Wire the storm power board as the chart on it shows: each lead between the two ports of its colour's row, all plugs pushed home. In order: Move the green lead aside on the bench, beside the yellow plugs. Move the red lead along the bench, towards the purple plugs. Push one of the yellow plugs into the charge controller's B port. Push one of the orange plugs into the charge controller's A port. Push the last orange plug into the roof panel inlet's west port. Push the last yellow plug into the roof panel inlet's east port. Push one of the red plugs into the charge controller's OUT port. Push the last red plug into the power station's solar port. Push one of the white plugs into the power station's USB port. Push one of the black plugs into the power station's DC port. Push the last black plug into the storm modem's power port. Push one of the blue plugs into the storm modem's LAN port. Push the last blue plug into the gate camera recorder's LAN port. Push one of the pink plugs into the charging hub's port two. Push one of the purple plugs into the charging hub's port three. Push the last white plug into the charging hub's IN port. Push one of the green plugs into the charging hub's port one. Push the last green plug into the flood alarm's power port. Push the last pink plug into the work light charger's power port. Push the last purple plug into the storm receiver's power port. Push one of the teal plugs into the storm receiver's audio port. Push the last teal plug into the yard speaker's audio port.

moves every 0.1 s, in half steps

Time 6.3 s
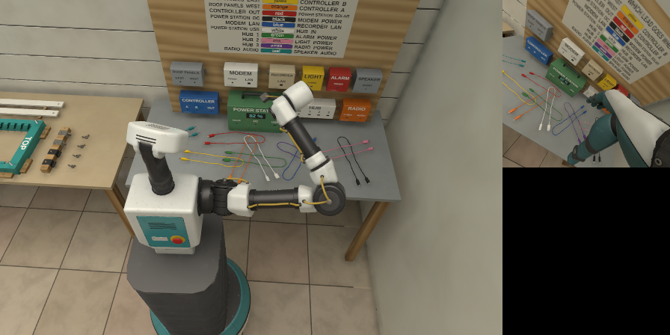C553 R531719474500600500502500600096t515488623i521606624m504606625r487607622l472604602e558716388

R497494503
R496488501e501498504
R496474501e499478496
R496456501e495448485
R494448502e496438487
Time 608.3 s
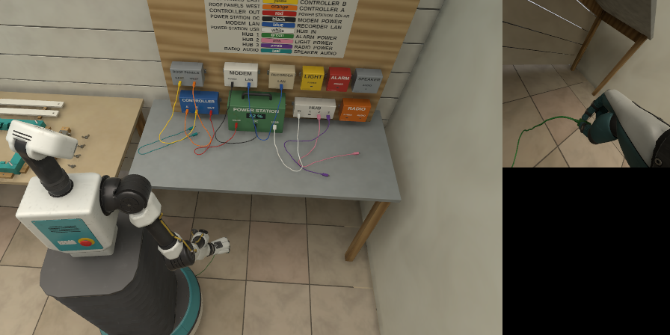C553 R466916436509598519588483544000t516541623i516560625m507545563r490543556l478542551e434802377

E557434
hold
hold
hold
hold
hold
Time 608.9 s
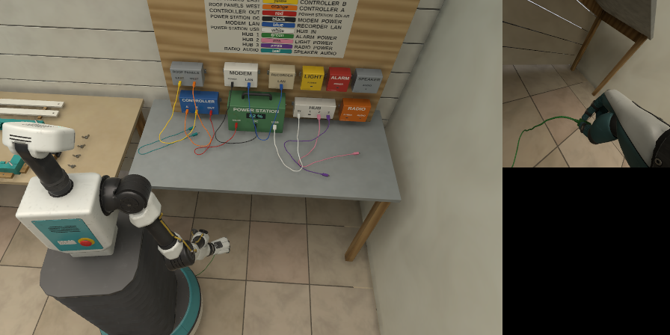C553 R466916436509598519588483544000t516541623i516560625m507545563r490543556l478542551e434802377

hold
R513492496500494502500
R530488489500486502500
R547482481501478504500
R549478479499474504500
R550472475497470507500
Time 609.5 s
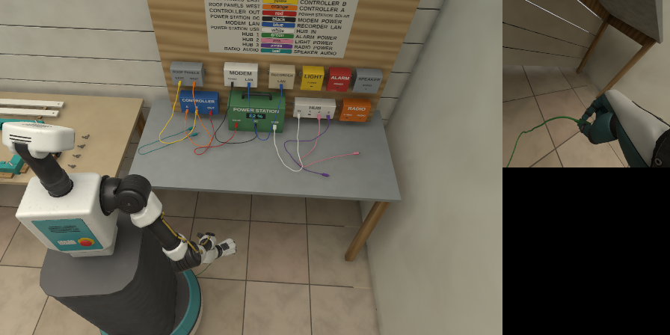C553 R474913433504598520582485555000t515541623i516560625m507545563r490543556l478542551e441798374

R546470474497468509500
R543468470495468509500
R536468471494470509500
R531466470492470510500
R527466471490472512500
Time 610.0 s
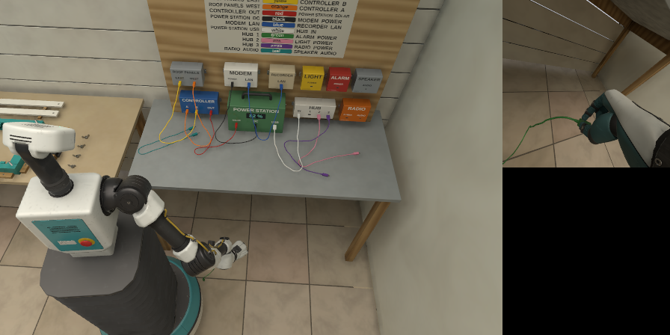C553 R483907426493598516567493574000t515541623i516560625m507545563r490543556l478542551e454789368

R525466469490472512500
R523464470488472512500
R518464466486472513500
R517460469486472513500
R511460468484474513500t500513495i502484494
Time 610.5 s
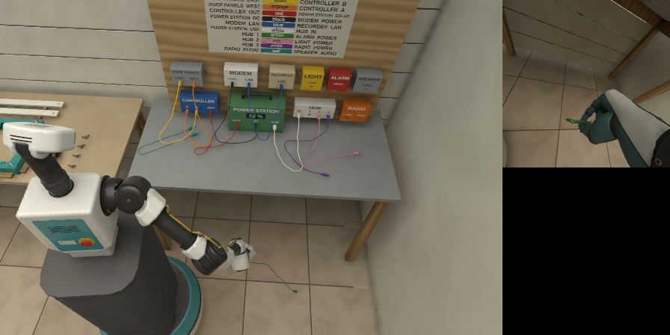C553 R489900417481598503547507588000t516541623i516560625m507545563r490543556l478542551e465778367

R511460468484476513500
R507462468482476513500
R505460473484474513500t503515494i503487495
R494460479484474515500t503512496i502490496
R488460490486474515500t503510497i501491497
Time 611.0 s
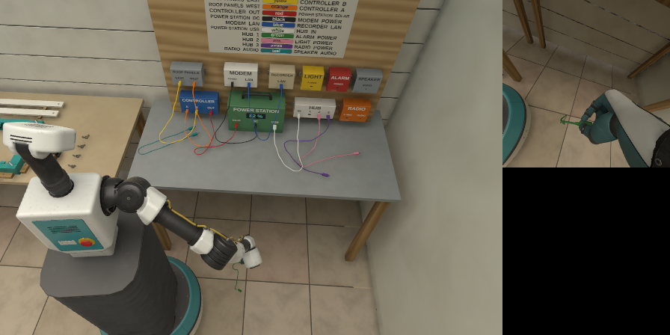C553 R491890407470594482523525594000t514543622i518554623m507545563r490543556l478542551e474768368

R476462504489472516500t501502500i499499500
R468462514493472516500t501503499i500497499
R463464519492472514500t501499502i500501502m499499512r500497510l501497509
R474474513495482509500t501500502
R487488506t501501501i500499501
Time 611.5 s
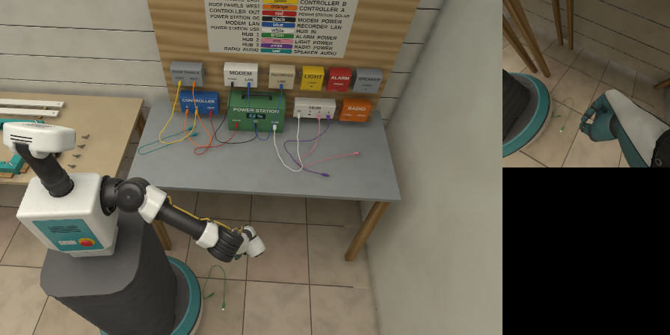C553 R485882409466589469499533594000t514542624i517555625m506543569r490541561l479540555e478761371

Ri500495500
R498496500500500500500t501505498i501495498
Rt502512496i502489496m500500497r500500498l500500498
Rt501508498i501494498r500500497l501500497
Rt500505499i500496499m500500497r500500497
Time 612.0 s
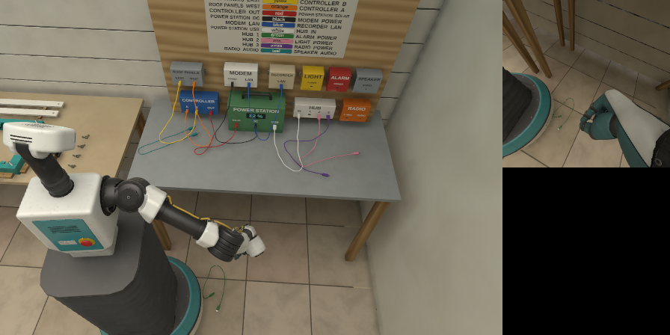C553 R485881409465588468498533594000t515543624i517554626m506544572r490540564l479539558e479761371

Rm500500497r500500497l500500498
Rt501505498m500500497r500500497l500501498
R498498502t501504498r500501498
R497504509504504497500
R499512518509512494500
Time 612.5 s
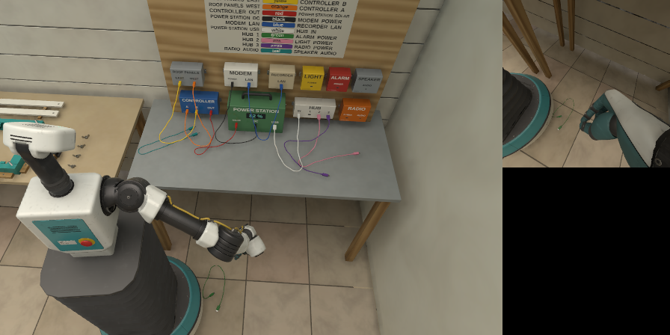C553 R485882409465589469499532595000t514543624i516554626m506544569r490541561l479540555e478762371

R501524528514520489500i501496499
R503534540520528486500
R502542546524536484500
R503550552527544479500
R499556551526550477500
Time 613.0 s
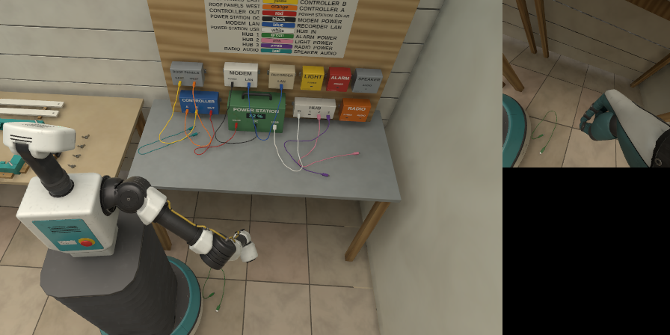C553 R486892420471596494526514595000t514543624i517554626m506544569r490541561l479540555e470773368

R492558548524554477500i501497499
R485558543520556478500
R474558539517558479500
R463556531513558479500t501504499
R451552523507554483500
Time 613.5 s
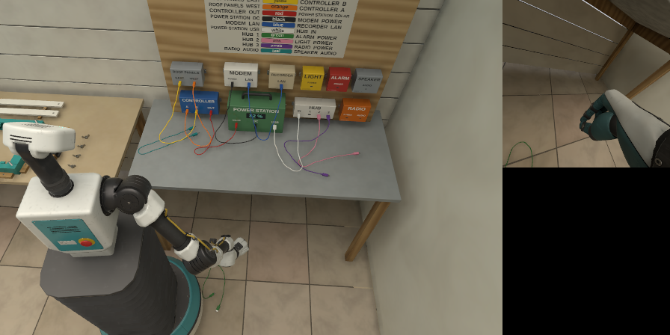C553 R484906430490598518565493576000t515543624i517554626m506544569r490541561l479540555e452791371

R444546516501548486500
R439540513498542488500
R443530510497534492500
R448522507497528494500t500503498
R460514505497520496500
